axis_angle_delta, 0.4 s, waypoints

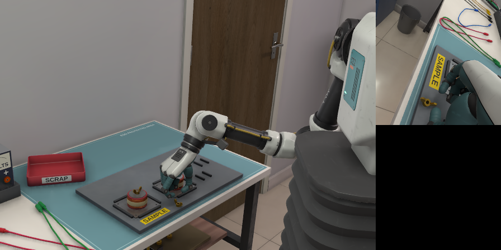R 428 -226 45, -3 3 -100, 73 69 0, 14, tips 17 26 106, 17 67 108, 6 43 74, -10 40 66, -22 39 60. Base. Camera 370 887 719, 3 -93 -38, -100 -6 5

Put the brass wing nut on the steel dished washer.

position: 0.0 0.4 -0.1; rotation: 0.10 0.02 0.99 1.8; gripper: 1.2; thumb: 0.1 0.2 0.0; index: 0.0 -0.1 0.0; middle: 0.0 0.0 0.0; ring: 0.0 0.0 0.0; little: 0.1 0.1 0.0
base: 0.0 0.0 0.0
